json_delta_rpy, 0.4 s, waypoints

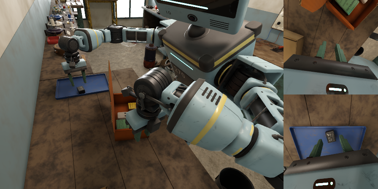R 622 -270 72, -2 14 -99, 99 14 0, 55. L 471 232 163, 2 -7 -100, -99 -17 -1, 30. Base. Camera 622 481 574, -37 -68 -64, -90 42 7

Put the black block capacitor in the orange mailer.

{"right": {"position": {"x": 1.6, "y": 1.2, "z": -3.5}, "rotation": {"roll": -0.1, "pitch": -0.2, "yaw": -26.8}}, "left": {"position": {"x": 0.1, "y": 0.0, "z": -0.2}}, "base": {"forward": -0.1, "left": 0.0, "turn_left": 0.0}}
